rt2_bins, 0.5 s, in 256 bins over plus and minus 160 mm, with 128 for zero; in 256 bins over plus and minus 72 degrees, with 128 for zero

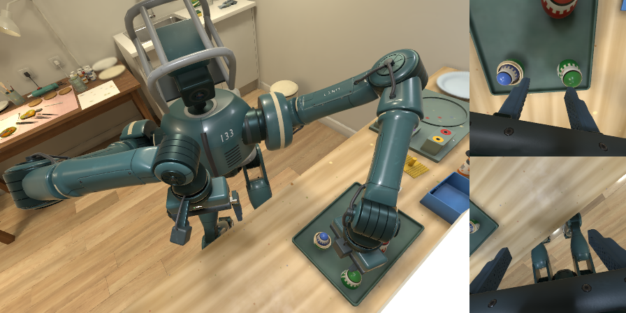R 352 1 1048, 0 0 -100, 0 -100 0, 110. L 428 297 880, -1 -1 -100, 98 20 -1, 51. Base. Camera 573 100 1485, -67 -5 -74, 12 98 -17

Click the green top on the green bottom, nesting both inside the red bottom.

0 128 128 128 128 128 128 0 155 139 122 128 128 128 137 128 128 128
